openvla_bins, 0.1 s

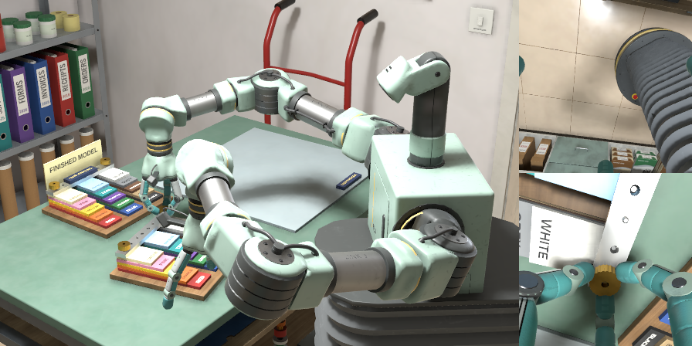R -233 84 1969, 1 90 43, -80 -25 55, 22, tips 0 -20 146, 16 9 146, -17 9 146. L -87 202 1424, 1 90 43, -3 -43 90, 142, tips 0 82 147, 71 -41 147, -71 -41 147. Base. Camera 1840, -1 -90 -43

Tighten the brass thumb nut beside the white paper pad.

128 128 128 128 128 128 12 128 128 128 128 128 128 128 128 128 128 128 128 128 128 128 255 128 128 128 128 128 128 128 128 128 128 128 128
